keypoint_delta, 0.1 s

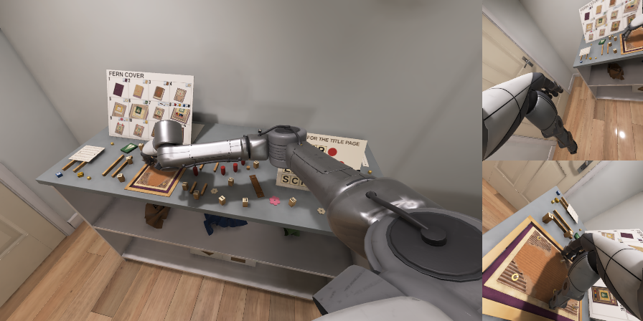R -307 511 551, 5 95 31, -95 -5 32, 94, tips 10 -4 134, 25 106 136, 7 106 136, -11 106 132. L -613 235 0, 0 100 0, 48 0 -88, 104, tips 9 10 133, 25 -112 135, 7 -113 135, -11 -113 131. Base. Head -29 41. Camera 537, 0 66 75, 100 0 0

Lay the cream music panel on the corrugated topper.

R500498499495500502504500500t501500500i500499500m500500500r500500500 L500500500500500500500500500 B500500500
